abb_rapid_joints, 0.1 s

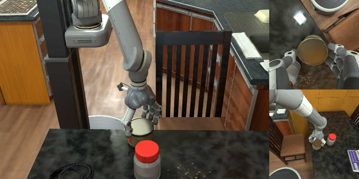R joints 68 47 8 94 -19 46 -120, 337 -520 85, 2 1 -100, 64 77 2, 103, tips 0 -66 175, 30 52 177, 0 60 178, -30 52 178. Torso joints 776. Camera 380 -1390 804, -6 84 -54, 100 5 -3
MoveAbsJ [68.4,47.0,7.9,93.7,-18.9,46.1,-119.7], vmax, fine, tool0;
g_MoveTo 103.1;
Set_thumb [0.0,-66.4,175.3];
Set_index [30.3,51.8,177.3];
Set_middle [0.0,60.0,177.5];
Set_ring [-30.3,52.2,177.6];
Set_torso [775.6];

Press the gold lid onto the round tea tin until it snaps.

MoveAbsJ [68.0,48.2,7.6,93.4,-19.0,45.4,-119.1], vmax, fine, tool0;
g_MoveTo 88.0;
Set_thumb [0.0,-43.0,175.3];
Set_index [30.3,40.6,177.4];
Set_middle [0.0,48.3,177.8];
Set_ring [-30.3,41.2,177.6];
Set_torso [774.7];
